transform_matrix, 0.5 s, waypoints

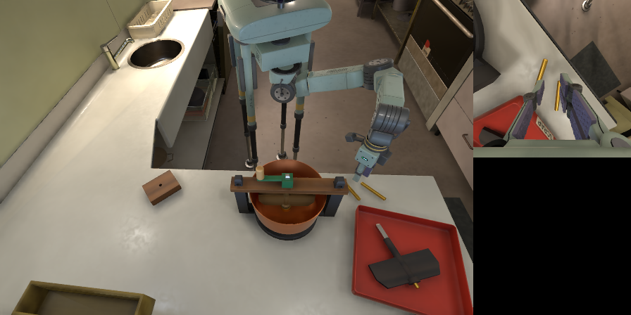R 720 92 967, -2 -2 -100, -51 86 -1, 28. Base. Camera 1110 -326 1672, -63 4 -77, 21 97 -12
matrix: -0.861 -0.508 -0.015 0.720 -0.507 0.862 -0.017 0.092 0.022 -0.007 -1.000 0.967; gripper: 0.028
base: 0.000 0.000 0.000

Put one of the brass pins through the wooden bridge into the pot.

matrix: -0.896 -0.444 -0.001 0.728 -0.444 0.896 0.004 0.118 -0.001 0.004 -1.000 0.945
